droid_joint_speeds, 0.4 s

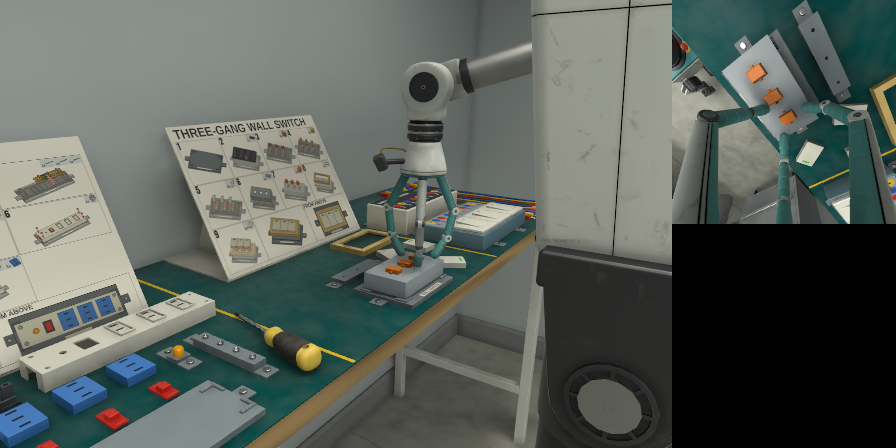R joints 35 86 -52 103 -98 73 -99, 385 -456 51, 0 0 -100, 45 -89 0, 53, tips 0 -32 199, 31 18 199, -27 15 199. Torso joints 397. Base. Camera -28 354 359, 57 -77 -27, -80 -59 1

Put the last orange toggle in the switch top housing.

[0.02, 0.02, 0.02, 0.02, 0.02, 0.03, 0.00, 0.75, 0.000, 0.013, 0.003, -0.018, -0.009, 0.002, 0.012, -0.007, 0.002, 0.000, 0.000, 0.000, 0.000]
